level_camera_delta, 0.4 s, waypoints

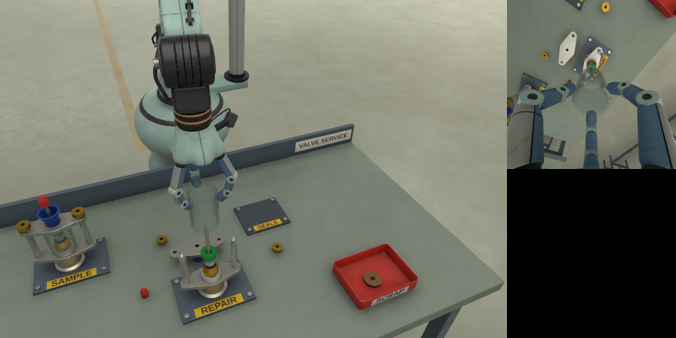R -96 467 533, 0 100 -1, 38 -1 -92, 53, tips 0 -35 146, 31 17 146, -29 17 146. Base. Camera 1566, 0 61 79, 100 0 0

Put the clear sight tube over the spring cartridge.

R501600498500500500485t500507498i490494497m509495497 B500500500
